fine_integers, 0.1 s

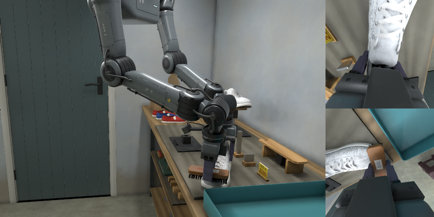R 399 -226 84, -7 14 -99, 3 -99 -14, 35. L 406 -3 60, 0 0 -100, -100 -5 0, 64. Base. Camera 542 -1048 463, -34 92 -21, 94 35 2
39947,-22648,8356,-29952,-507,1081,3525,40646,-347,6024,22736,-21675,-15,6404,0,0,0

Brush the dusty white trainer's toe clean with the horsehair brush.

40347,-20370,9957,-29988,-522,1094,2546,40633,-333,6041,22728,-21684,-20,5800,-3,4,0
